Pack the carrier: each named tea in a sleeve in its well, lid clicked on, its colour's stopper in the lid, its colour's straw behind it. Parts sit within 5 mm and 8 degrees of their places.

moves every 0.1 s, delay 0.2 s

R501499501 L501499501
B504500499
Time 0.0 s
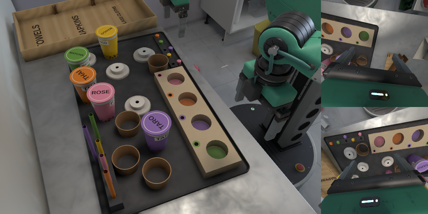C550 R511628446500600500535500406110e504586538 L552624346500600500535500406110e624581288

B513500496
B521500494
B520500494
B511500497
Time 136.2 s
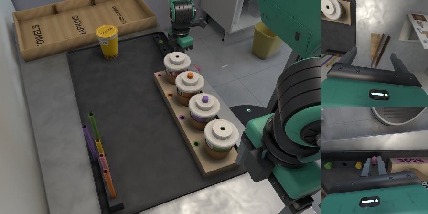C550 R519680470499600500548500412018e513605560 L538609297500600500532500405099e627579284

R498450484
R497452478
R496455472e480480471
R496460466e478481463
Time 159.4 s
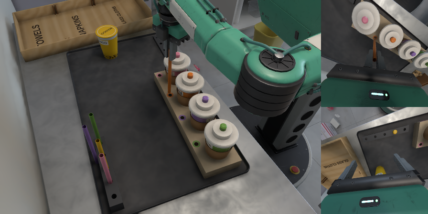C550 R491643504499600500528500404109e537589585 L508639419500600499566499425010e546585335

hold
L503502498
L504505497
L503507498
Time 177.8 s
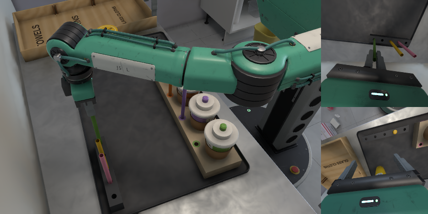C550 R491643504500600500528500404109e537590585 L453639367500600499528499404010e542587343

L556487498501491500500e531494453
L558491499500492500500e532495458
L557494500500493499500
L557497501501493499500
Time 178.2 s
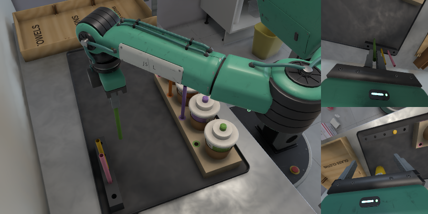C550 R491643504499600500528500404109e537590585 L475632366499600499542500409010e556582320

L558499500501493499500
L559501499501493499500e534501471
L558503499501492499500
L557505500500492499500
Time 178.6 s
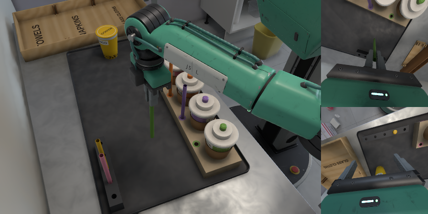C550 R491643504500600499528500404109e537591585 L500631366500600500551500414010e571582306

L552509501500492499500
L546512500501492499500
L533514500501492499500
L520513500500493499500
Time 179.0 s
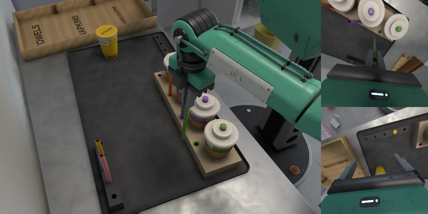C550 R491643504499600499528500404109e537591585 L521635365500600500561500421010e584584297

L509511500500496500500
L503507500500498500500
L502503500
hold
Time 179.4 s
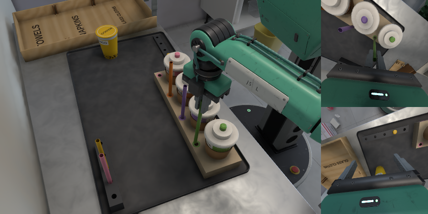C550 R491643504500600500528500404109e537591585 L526639365500600500566500425010e587587295

hold
hold
L502502500501500499500
L503506500502500499500
L502508499e501502499
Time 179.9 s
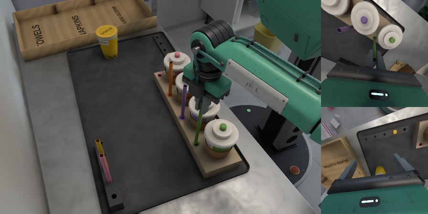C550 R491643504500600500528500404109e537591585 L527640365501600500566500425010e587587295

L502508499
L501511499
L501515500
L501516500
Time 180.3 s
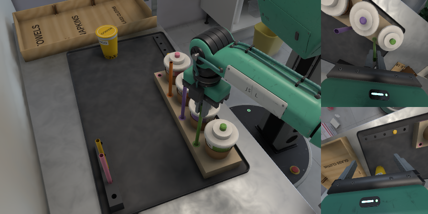C550 R491643504500600500528500404109e537590585 L527644365501600502566500425010e588589295

L502515499
L501511499
L501506500
hold
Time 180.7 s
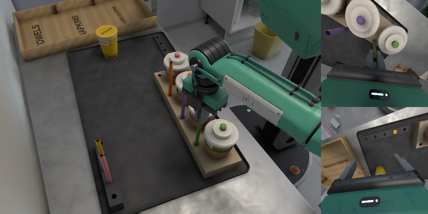C550 R491643504500600500528500404109e537590585 L527650365501600502566500425010e588592295

hold
hold
hold
hold
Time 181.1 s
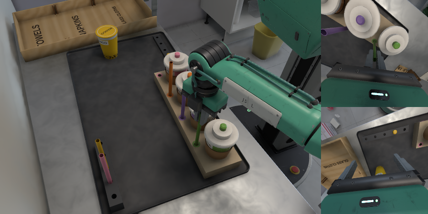C550 R491643504499600500528500404109e537590585 L527651365501600502566500425010e588592295

hold
hold
hold
hold
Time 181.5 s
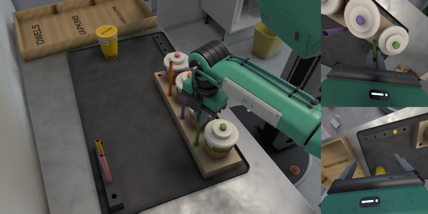C550 R491643504500600500528500404109e537590585 L527651365501600502566500425010e588592295

hold
hold
L501500499500500500518
hold
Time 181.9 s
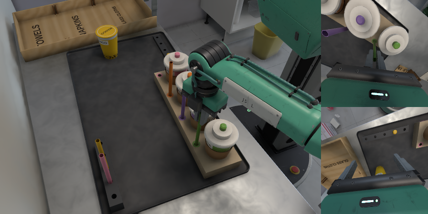C550 R491643504500600500528500404109e537590585 L527651365501600502566500425010e588592295

hold
L501499500
L501498500
L499492498500501500500
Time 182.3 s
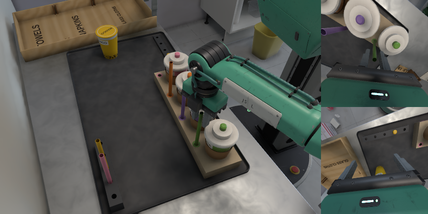C550 R491643504500600500528500404109e537590585 L527651365501600502566500425028e588592295

L496485494500503500500
L485479483500504501500
L474477472500505501500
Re498501499 L465479466500505500500e494488503
